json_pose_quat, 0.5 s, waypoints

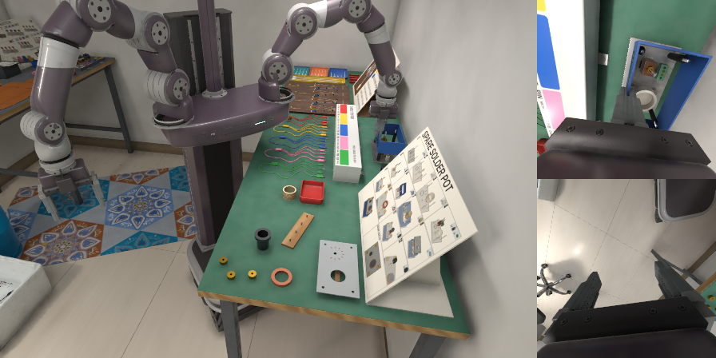R 238 -499 940, 0 0 -100, 0 100 0, 94. L 250 537 886, 1 0 -100, 64 77 0, 2. Base. Camera 1022 -396 1482, -70 40 -58, 50 87 0
{"right": {"position": [0.238, -0.499, 0.940], "rotation": [0.001, 0.000, -1.000, 0.000], "gripper": 0.094}, "left": {"position": [0.250, 0.537, 0.886], "rotation": [0.003, 0.342, 0.940, 0.000], "gripper": 0.002}, "base": [0.000, 0.000, 0.000]}

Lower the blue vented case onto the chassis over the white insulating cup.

{"right": {"rotation": [0.001, 0.000, -1.000, -0.001]}, "left": {"position": [0.249, 0.537, 0.859], "rotation": [0.003, 0.343, 0.939, 0.002], "gripper": 0.003}}
